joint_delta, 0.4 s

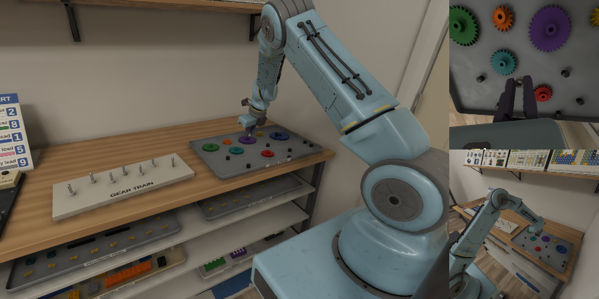R joints -6 48 -27 94 41 40 105, 662 -98 89, 30 6 -95, 22 -97 0, 14. Torso joints 524. Camera -67 413 455, 78 -42 -45, -47 -88 1

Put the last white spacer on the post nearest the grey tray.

R393482518536502470520486
